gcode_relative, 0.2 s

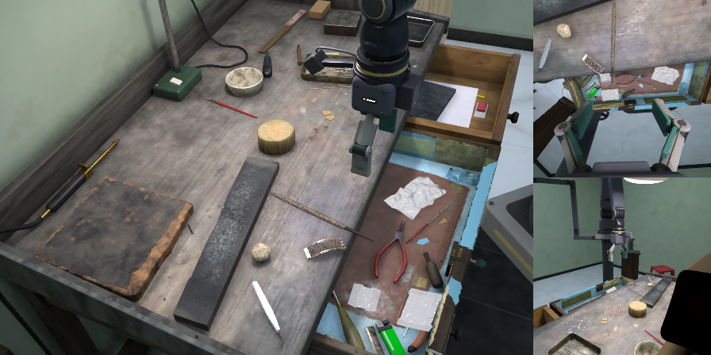R 404 66 879, 0 0 -100, 65 -76 0, 90. Camera -77 365 1373, 69 -20 -69, -34 -94 -8

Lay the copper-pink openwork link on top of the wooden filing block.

G91 G1 X-6.5 Y23.5 Z-18.4 A0.3 B-0.1 C8.2 S50.2
